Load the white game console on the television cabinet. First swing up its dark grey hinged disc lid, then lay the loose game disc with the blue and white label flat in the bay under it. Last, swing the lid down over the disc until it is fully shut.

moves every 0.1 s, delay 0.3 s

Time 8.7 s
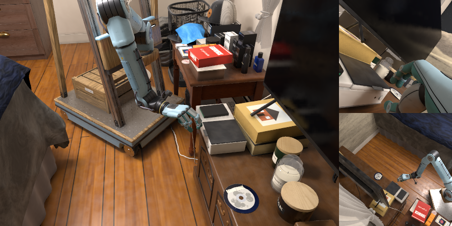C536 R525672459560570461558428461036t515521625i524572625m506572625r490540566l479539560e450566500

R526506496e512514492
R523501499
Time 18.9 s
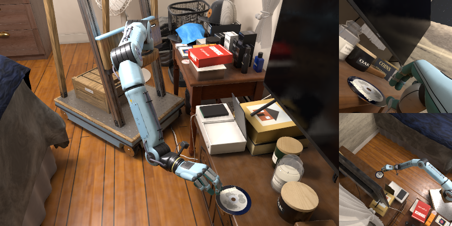C536 R536684391564559450546419463021t515530624i524565625m506565625r490540565l479539559e460608485

R517510499494498492500t499496502i501502501m500501502r500500502
R516503498496499495500t500502501i500497500m500496500
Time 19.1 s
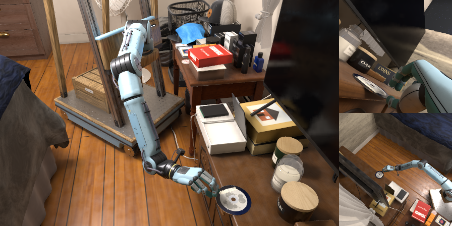C536 R536689392570550449540413470014t516533623i523563624m506563624r490540564l478539558e458618484

R510499498t500504500i500495500m500495500
Rt500505500i500494500m500494500
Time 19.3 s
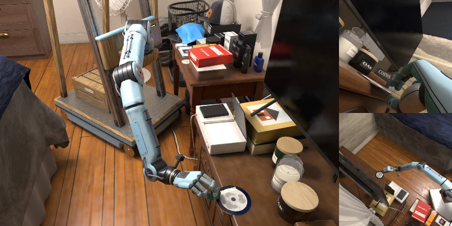C536 R538692392574544449536410475020t515530624i523565626m506565625r490540566l478539560e460627484

R503497500t500505500i500494500m500495500
Ri500494500m500495500
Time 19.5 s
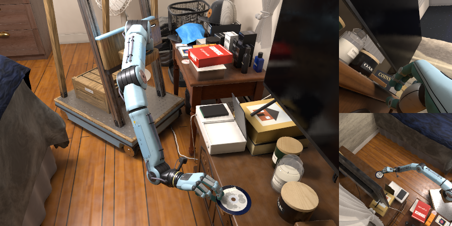C536 R540693391575541448534409477017t515531624i524564626m506562625r490540566l478539560e462632485

R502498501t500504500i500494500m500494500
Rt500505500i500494500m500495500
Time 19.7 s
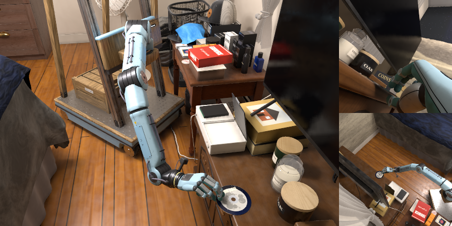C536 R541693391575540448533408477011t515533624i524560626m506559626r490540566l478539560e463633485

Ri500495500m500495500
Rt500503499i499498499m500498499
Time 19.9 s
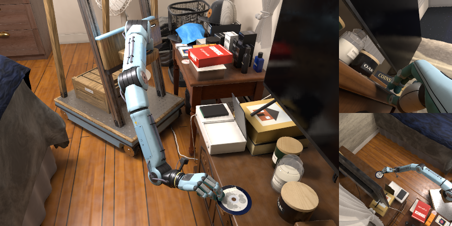C536 R542693391576540448533408477005t515536624i524556626m506556626r490540566l478539560e463633485

R500498500t501509496i499496497m500496497r500501498l501500498
Rt501515494i498494496m499494495r500500497
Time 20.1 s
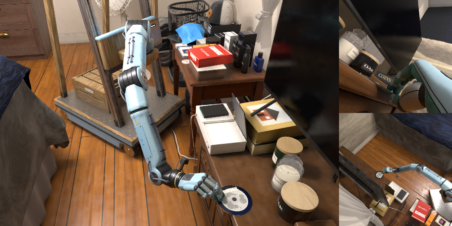C536 R542693391576540448533408477002t515537625i524554626m506554626r490540566l478539560e464633485

Rl501500497
R500492501t501515495i498493497m499493497r500500497
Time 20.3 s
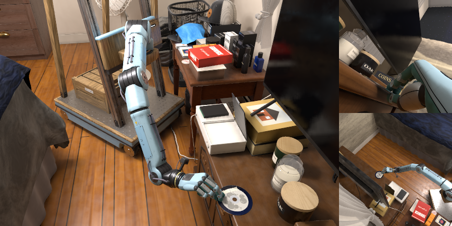C536 R542692391576540448533408477001t515536625i524552626m506553626r490540566l478539560e464633485

R500482501r500500497l501500497e494484498
R500468501t502513496r500500497e489470498
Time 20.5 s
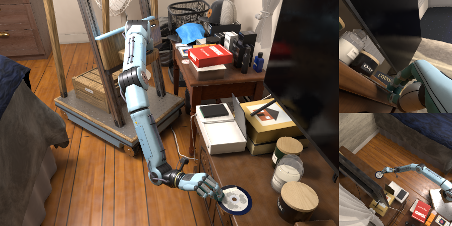C536 R542692391576540448533408477000t515538624i524553625m506553625r490540564l479539558e464633485

R501455502r500500497l500500498
R502445505i499492497r500500497l500500498
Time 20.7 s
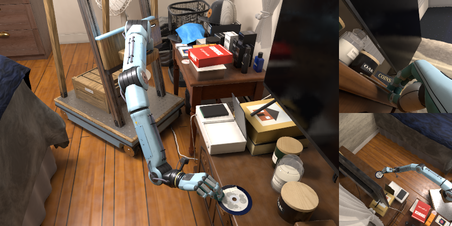C536 R542692391576540448533408477000t515539624i523553625m506553625r490540563l479539557e464633485

R502437509500498500500
R502439521500495500500r500501498l500501498
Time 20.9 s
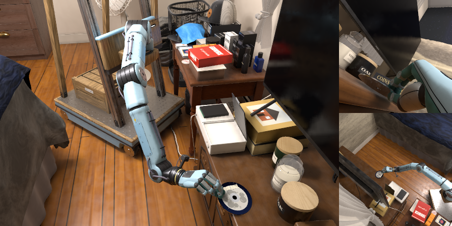C536 R542687391575540448533408477000t515540624i523553625m506552625r490540561l479539555e462629485

R501450537500490500500
R500465552500485500500
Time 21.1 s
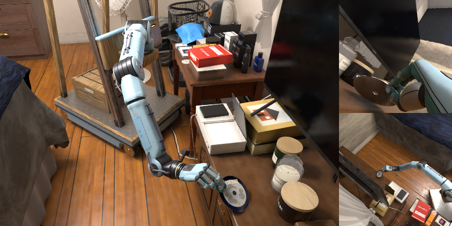C536 R542678392575540448533408477000t515540624i524553625m506552625r490540559l479539554e460622484

R499480562500482500500r499501499l500501499e482462508
R499489568500480500500e483471507
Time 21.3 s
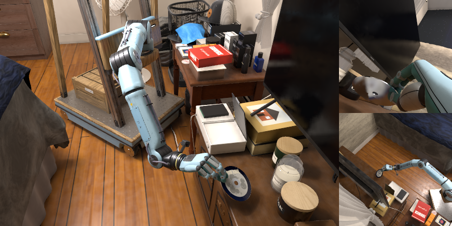C536 R543669395577540450533408478000t515540624i524552625m506553625r491540558l479540553e458612484

R498494570500479500500
R499496571500479500500r500501499l500501499
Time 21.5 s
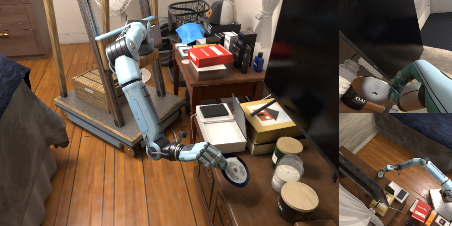C536 R543663403580540456535408481000t515540624i524552625m506553625r491541558l479540552e456603486

R499497570500479500500
R500497570500479500500
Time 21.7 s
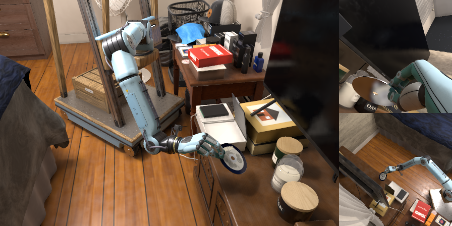C536 R543662414584540465537408485000t515540624i524552625m506553625r490541557l478541552e453598487

R500497568500479500500
R500497562501480500500
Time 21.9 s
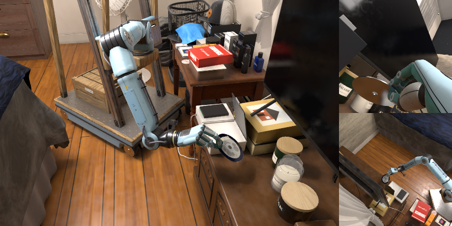C536 R543662426588540474539409489000t515540624i524552625m506553625r490542557l478542551e451594488

R500497553501483500500
R500498539500487500500
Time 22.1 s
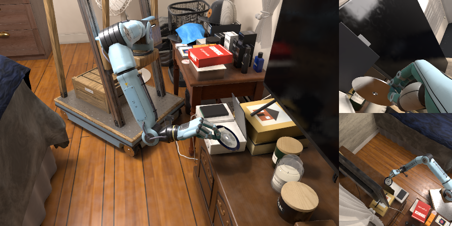C536 R543661437590540484540408493000t515540624i524552625m506553625r490542556l478542551e450591489

R500499524
hold
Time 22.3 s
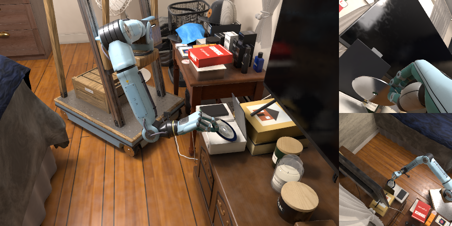C536 R542661447591540493540409497000t515540624i524552625m506553625r490542556l478542551e450588490

hold
hold
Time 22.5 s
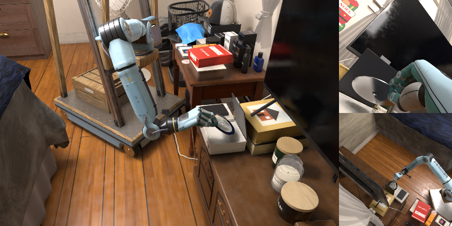C536 R542661454591540500540409500000t515540624i524552625m506553625r490542556l478542551e451586490

hold
hold
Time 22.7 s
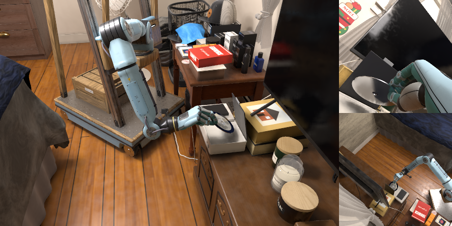C536 R542661455591540501540409501000t515540624i524552625m506553625r490542556l478542551e451586490

hold
R503508500
R505517500500500499500e501519494
R507523500e503523493
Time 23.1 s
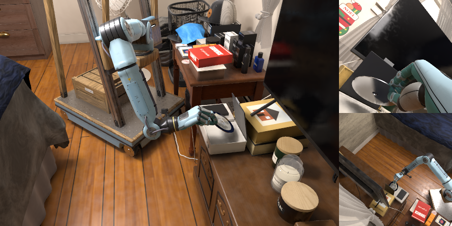C536 R542661455591540501540409501000t515540624i524552625m506553625r490542556l478542551e451586490

R507522500e502524493
R506519500500501500500
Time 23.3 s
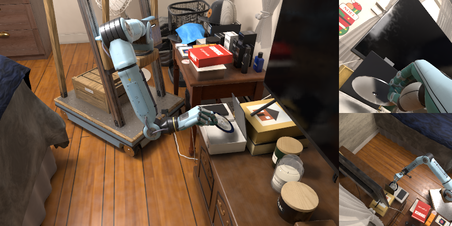C536 R543662455591540501540409501000t515540624i524552625m506553625r490542556l478542551e451586490

R505517501
R504512501
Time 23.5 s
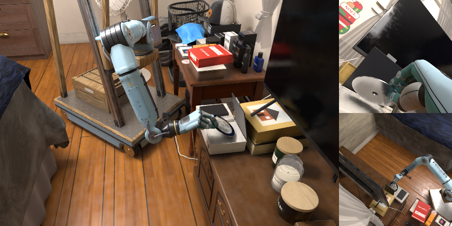C536 R544666455592540502540408501000t515540624i524552625m506553625r490542556l478542551e452590489

hold
hold
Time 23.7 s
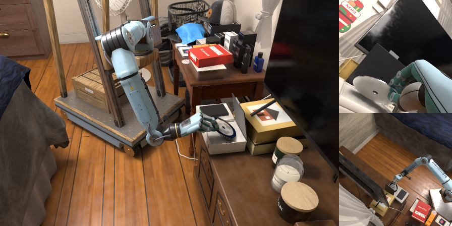C536 R545669455592540501540408501000t515540624i524552625m506553625r490542556l478542551e452594488

hold
hold
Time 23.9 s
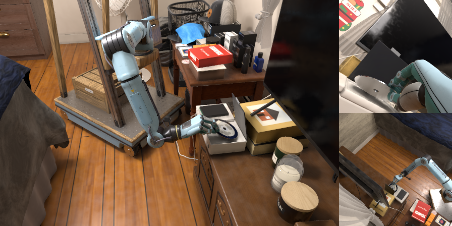C536 R546671455592540501540408500000t515540624i524552625m506553625r490542556l478542551e453596487

hold
hold
R500498501500500501500t501506498i499496499m500496498
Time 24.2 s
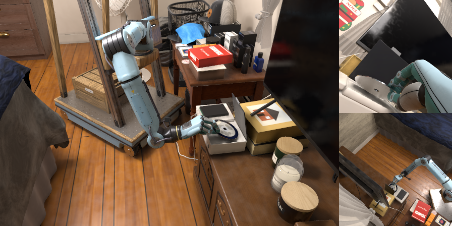C536 R546672455592540501540408500000t515540624i524552625m506553625r490542556l478542551e453596487

R500497501500500502500t500501500i500499500m500499500
R500497500500500503500t500499500i500501500m500501500
R500497500500500503500
R500497500500500503500t500500499i500502500m500501500
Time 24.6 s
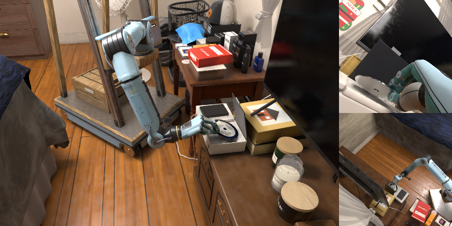C536 R546672455592540501540408500000t515540624i524552625m506553625r490542556l478542551e453596487

R500496500500500503500t500499500m500501500
R500496501500500503500t500495500i500505500m500506500
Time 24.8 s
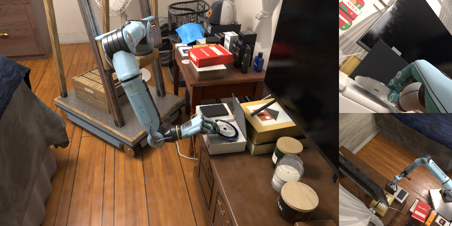C536 R546672455591541501541409500000t515538624i525553626m506553626r490542556l478542551e453595487

R500497500500500504500t500492500i500508499m500508499r500498503l500499501
R497497500500500505500i499507500r500498506l501498505
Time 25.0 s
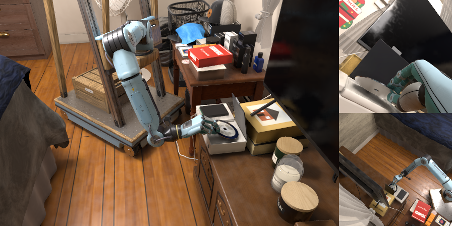C536 R546672455590543501543410500001t515538624i525554626m506554626r490542556l478542551e453594488

R493497500499500507500t500496500r500499505l500498504
R490498500499500509500r500500503l501498506
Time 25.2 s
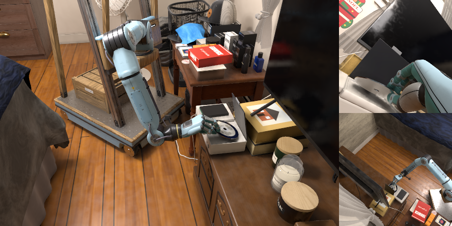C536 R546671455590544501544410500004t515536624i525555626m506556626r490542556l478542551e454593488

R489498500500500510500r500500502
R489498499500500511500r500500502l501499504
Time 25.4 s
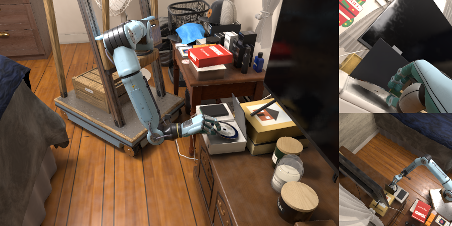C536 R546671455588547501547412500015t515531624i524561625m506561625r490540559l478541552e454591488

R489496499500499511500t500498500i500502500m500503500r500500502
R490487499500498512500t500494500i500506500m500506500r500500502
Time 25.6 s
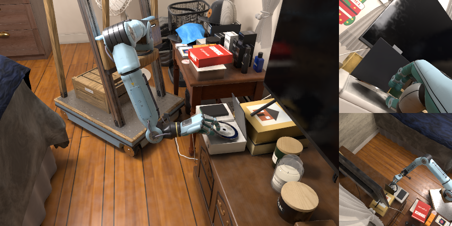C536 R544671455586550501550414500017t515530624i524562626m506562625r490540562l478540556e454589489

R491478499499497512500t500491500i500509500m500509500r500500502
R493470500499497512500i500508500r500500502
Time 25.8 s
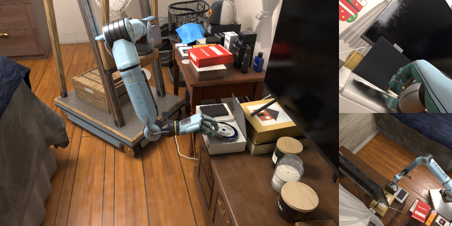C536 R542671454583555501555417500018t515530624i524562626m506562625r490540563l479539558e454585490

R494470500499497511500t500497500m500505500
R496478500
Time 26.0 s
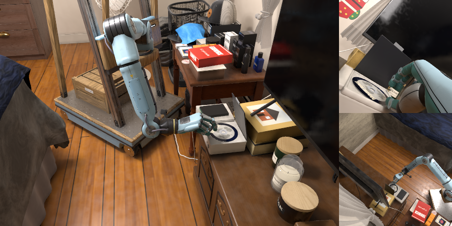C536 R540671454580560502560420501022t515528624i524564626m506565625r490540564l479539559e455581491

R497487500500499504500
hold
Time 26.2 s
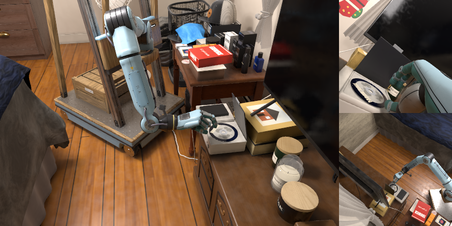C536 R539667454576566503565424502033t515522624i524570626m506570625r490540565l479539559e456575494

hold
hold
